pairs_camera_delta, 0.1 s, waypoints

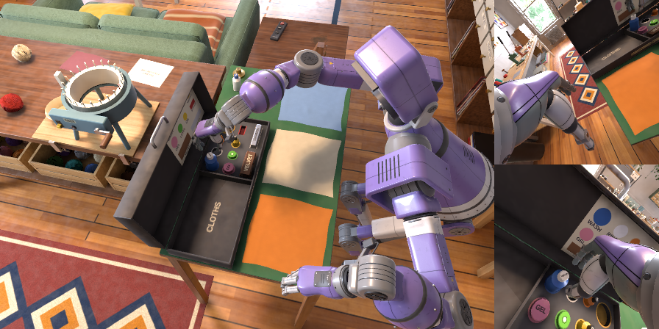R -127 -59 1205, 4 54 84, -97 -17 16, 46, tips 15 17 125, 24 77 125, 6 77 125, -10 40 66. L 155 296 859, 4 54 84, 98 13 -13, 96, tips 15 12 123, 21 -106 124, 4 -106 125, -13 -107 122. Base. Camera 1096, -4 -54 -84

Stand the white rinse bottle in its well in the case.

R: position x=+23 y=-58 z=+29 rotation rx=-0.1 ry=+0.1 rz=+0.0 grip=-1 thumb thumb_x=+0 thumb_y=-1 thumb_z=+0 index index_x=+0 index_y=+1 index_z=+1 middle middle_x=+0 middle_y=+0 middle_z=+0 ring ring_x=+0 ring_y=+0 ring_z=+0 | L: position x=+0 y=-1 z=+0 | base forward=+1 left=+1 turn_left=+0.0
